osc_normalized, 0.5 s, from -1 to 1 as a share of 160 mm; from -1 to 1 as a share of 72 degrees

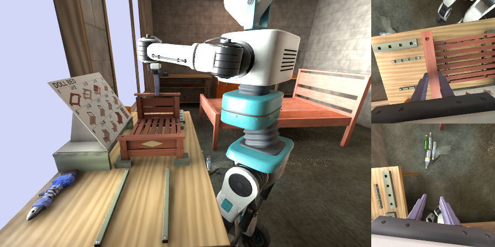R 420 -380 253, 0 0 -100, -83 -56 0, 44. L 571 98 230, -1 0 -100, -73 69 1, 31. Base. Camera -239 730 425, 63 -69 -36, -73 -68 1

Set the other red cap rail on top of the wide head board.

[0.000, 0.000, 0.000, 0.000, 0.000, 0.000, 0.31, 0.002, -0.001, -0.061, 0.000, 0.000, 0.000, 1.00, 0.000, 0.000, 0.000]
